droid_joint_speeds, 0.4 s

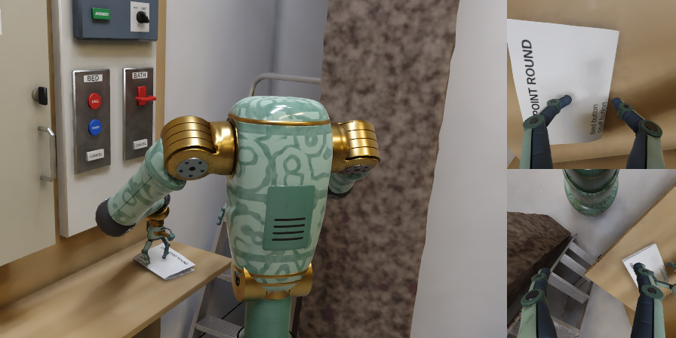R joints 58 23 -70 113 62 -106 -10, 316 -15 970, 0 0 -100, 0 100 0, 83, tips 0 -50 96, 0 49 97. L joints 38 32 -48 79 46 -86 -29, 412 181 834, 0 0 -100, -50 87 0, 42, tips 0 27 97, 0 -26 97. Torso joints 463. Camera -884 333 1445, 92 -29 -26, -29 -96 6

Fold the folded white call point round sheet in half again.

[0.00, 0.00, 0.00, 0.00, 0.00, 0.00, 0.00, 0.00, 0.000, 0.000, 0.000, 0.000, 0.000, 0.000, 0.01, 0.35, -0.07, 0.31, 0.24, 0.00, -0.63, 0.50, 0.000, 0.000, 0.000, 0.000, 0.000, 0.000, 0.000]
